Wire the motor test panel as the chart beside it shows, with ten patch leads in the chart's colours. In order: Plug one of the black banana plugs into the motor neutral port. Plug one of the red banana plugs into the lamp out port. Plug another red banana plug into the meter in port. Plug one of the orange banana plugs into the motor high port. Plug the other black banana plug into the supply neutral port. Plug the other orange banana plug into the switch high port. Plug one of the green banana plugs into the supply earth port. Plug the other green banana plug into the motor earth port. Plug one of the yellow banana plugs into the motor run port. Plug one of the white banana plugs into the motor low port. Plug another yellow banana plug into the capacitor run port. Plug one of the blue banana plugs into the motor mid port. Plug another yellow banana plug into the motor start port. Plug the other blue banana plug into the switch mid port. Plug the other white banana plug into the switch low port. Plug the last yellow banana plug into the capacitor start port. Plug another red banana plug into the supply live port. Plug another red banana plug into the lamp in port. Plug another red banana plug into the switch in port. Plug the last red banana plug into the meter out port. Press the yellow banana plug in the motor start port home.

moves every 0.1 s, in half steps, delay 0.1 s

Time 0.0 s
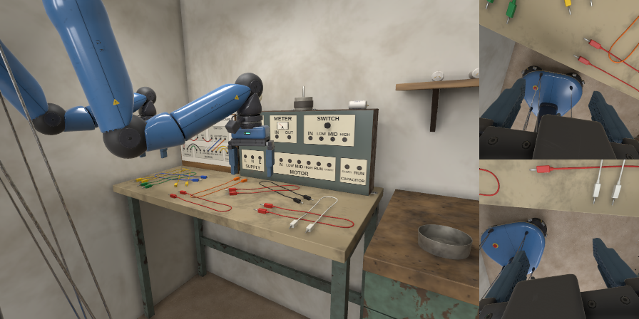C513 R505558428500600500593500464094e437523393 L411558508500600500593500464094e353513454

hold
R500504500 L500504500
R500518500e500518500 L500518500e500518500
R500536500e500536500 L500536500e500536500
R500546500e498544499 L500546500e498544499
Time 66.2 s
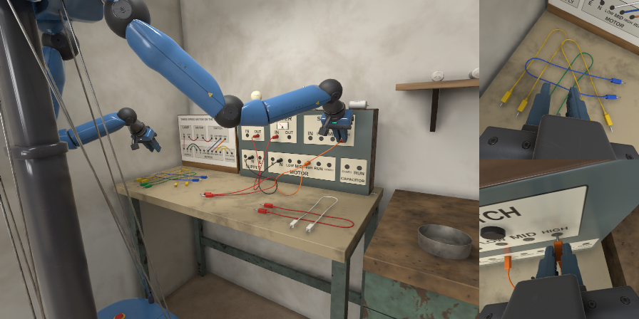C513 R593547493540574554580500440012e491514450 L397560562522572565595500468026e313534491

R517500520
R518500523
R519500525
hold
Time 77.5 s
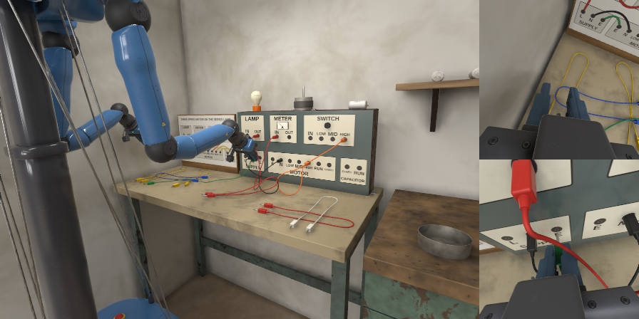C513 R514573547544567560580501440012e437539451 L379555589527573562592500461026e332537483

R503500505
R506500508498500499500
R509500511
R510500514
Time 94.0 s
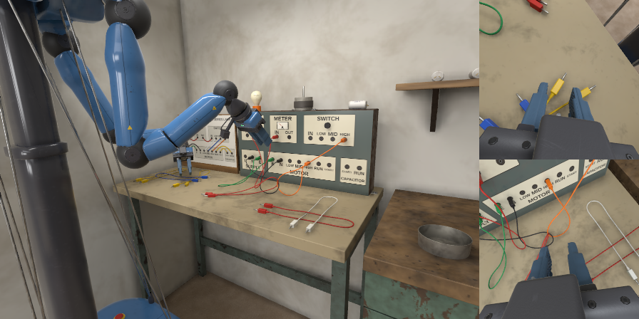C513 R520544479554574540559501419027e421539439 L432588548518574436404500473033e366533529

L500500500
hold
hold
L503508490
L507520479
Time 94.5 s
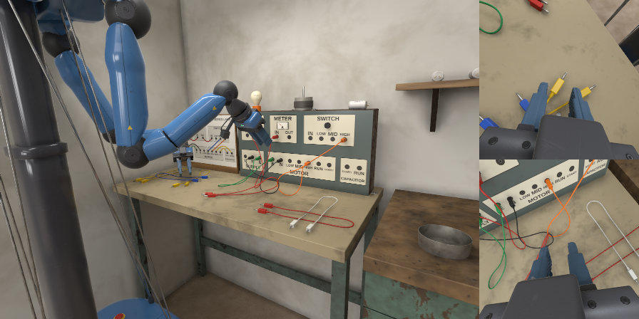C513 R521544479554574540559501419027e421539439 L432588547518575436404500473033e366533529

L508532475
L507538479
L504532487
L502522494501498498467
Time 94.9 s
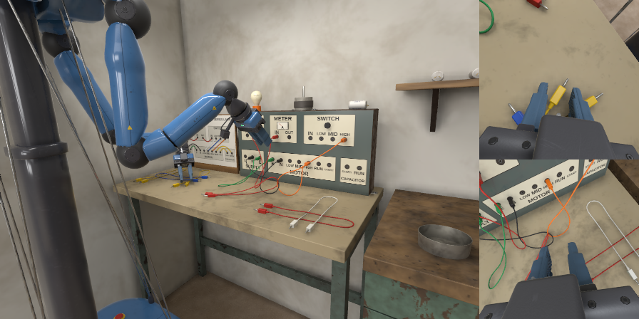C513 R521544479554574540559501419027e421539439 L434595543518574436404500473033e366534527

L500512500
L500504500500500500500
hold
hold
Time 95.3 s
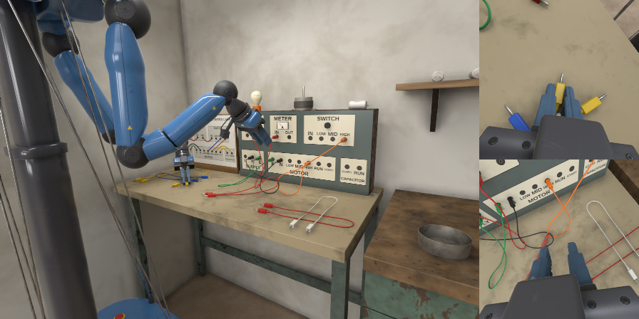C513 R520544479554574540559501419027e421539439 L434597542519574436404500472012e366533527

L500500500
L500498500
L500488500
L500472500
L501446498500496500500
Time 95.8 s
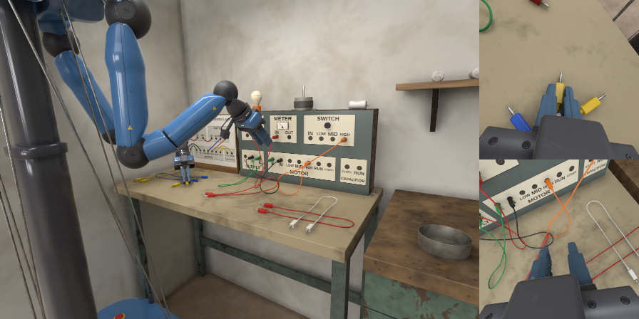C513 R521544479554574540559501419027e421540439 L434596542519575436404500472012e366534527

L504426495498488499500
L511430487498472499500
L514444481500456500500
L516456478498450499500
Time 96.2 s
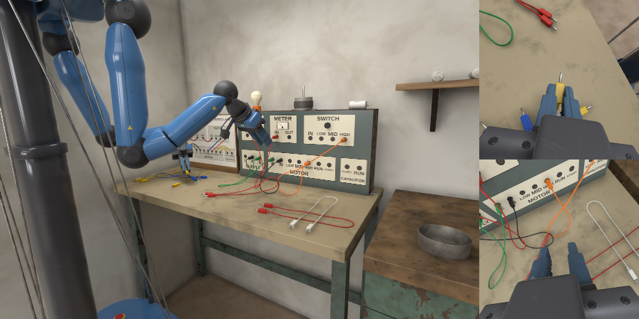C513 R521544479554574540559501419027e421539439 L436581541529575440410500457012e362536523

L516466476498448499500
L517472478500448500500
L517474480500450500500
L517474480499452497500
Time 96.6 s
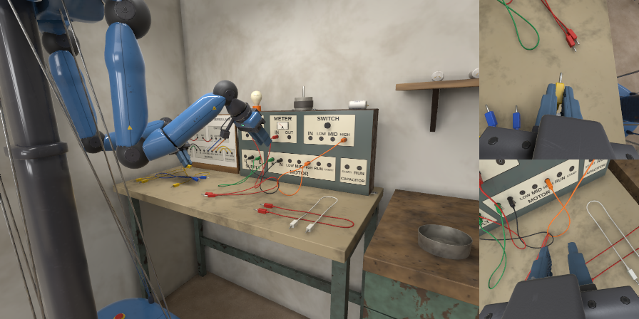C513 R520544479554574540559501419027e421540439 L439574536549575456433500426012e351539512

L514476481499454497500
L511482487500466500500
L507488492500478500500
hold
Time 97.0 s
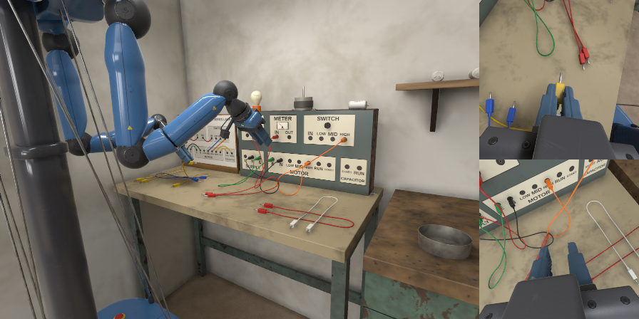C513 R520544479554574540559501419027e421539439 L442569532561574472458500409012e342540505

L503500499
L500500500500500500500
hold
hold
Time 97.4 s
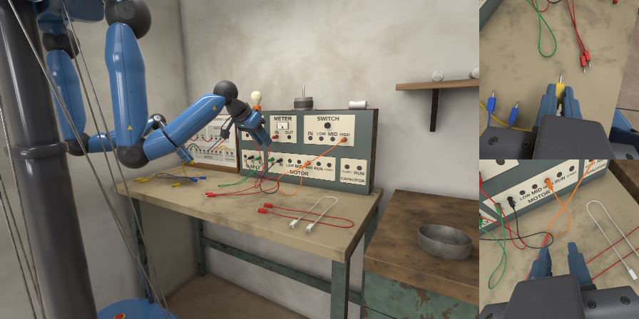C513 R521544479554574540559501419027e421539439 L443569532562574474461500408012e341540504

B500497500
B500490500
L503500499 B500483500
B500476500
B500470500
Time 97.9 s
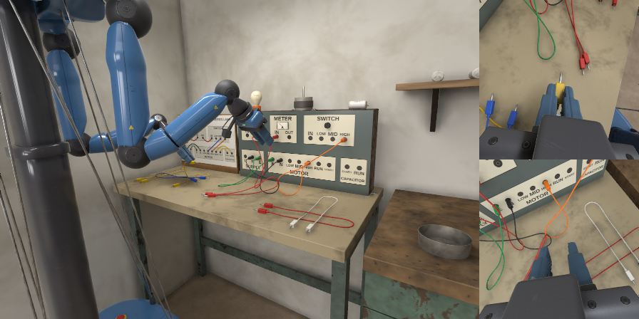C513 R523544477554574540559500419027e424539436 L445569530562574474461500408012e344540502

B500464500
B500459500
B500455500
B500451499
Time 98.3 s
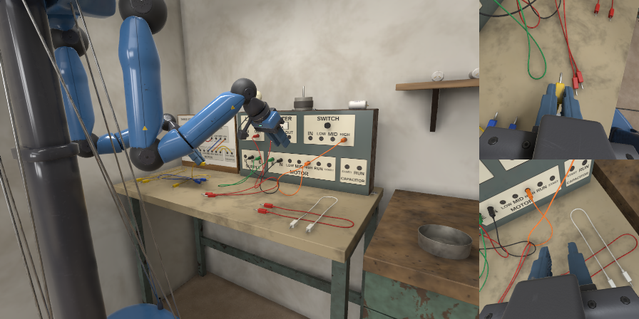C513 R536544468554574540559500419027e437539427 L458569520562574474461500408012e357540492

B499448499
B499446500
B500444500
B500444500
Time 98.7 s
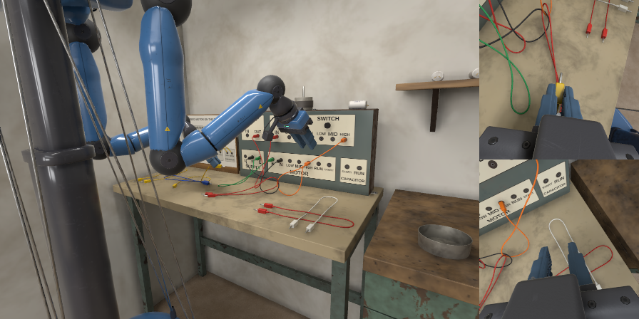C513 R555544453554574540559500419027e455539413 L477569506562574474461500408012e375540478

B500445500
B500446500
B500448499
B500450499
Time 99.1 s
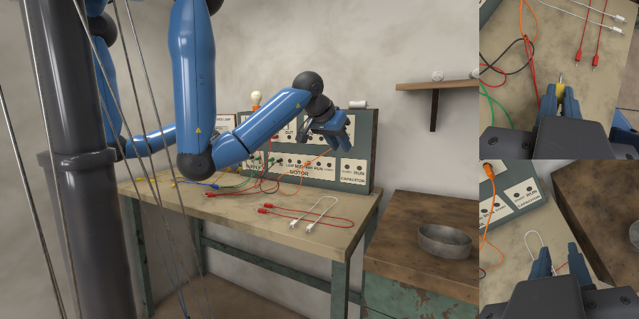C513 R577544437554574540559501419027e480539395 L500569490562574474461500408012e400540460

B500454500
B500459500
B500464500
B500469500
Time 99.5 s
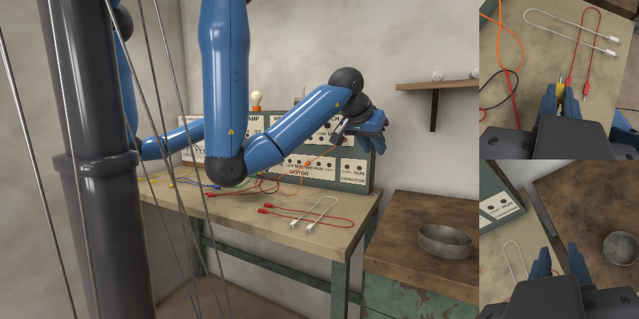C513 R592544425554574540559501419027e492539386 L514569478561575474460500408012e412540451

B500475500
B500482500
B500489500
hold
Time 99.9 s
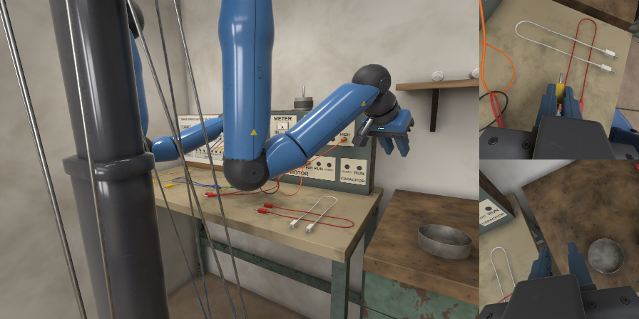C513 R601544418554574540559501419027e501539379 L524569472561575474460500408012e421540444

hold
hold
hold
hold
